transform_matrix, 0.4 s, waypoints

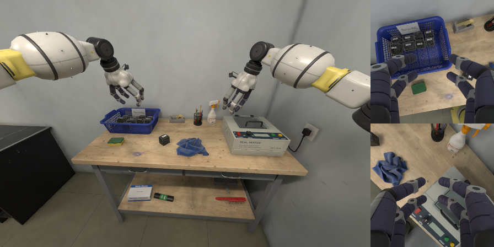R 936 -326 261, 23 21 -95, 67 -75 0, 35, tips 29 -30 235, 29 30 234, -29 30 234, -29 -30 234. L 1004 350 300, 47 -10 -88, -28 -96 -4, 92, tips 29 59 234, 29 -59 234, -29 -58 234, -29 58 234. Camera 161 -2 558, 88 -2 -47, -2 -100 0
right matrix: 0.709 0.667 0.231 0.936 0.634 -0.745 0.208 -0.326 0.311 -0.001 -0.951 0.261; gripper: 0.035; thumb: 0.029 -0.030 0.235; index: 0.029 0.030 0.234; middle: -0.029 0.030 0.234; ring: -0.029 -0.030 0.234
left matrix: 0.837 -0.279 0.471 1.004 -0.265 -0.959 -0.098 0.350 0.479 -0.043 -0.877 0.300; gripper: 0.092; thumb: 0.029 0.059 0.234; index: 0.029 -0.059 0.234; middle: -0.029 -0.058 0.234; ring: -0.029 0.058 0.234

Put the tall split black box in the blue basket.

right matrix: 0.708 0.667 0.232 0.936 0.634 -0.745 0.208 -0.326 0.311 0.000 -0.950 0.260; index: 0.029 0.031 0.234
left matrix: 0.766 -0.528 0.366 0.933 -0.489 -0.849 -0.201 0.216 0.417 -0.025 -0.909 0.229; ring: -0.029 0.059 0.234
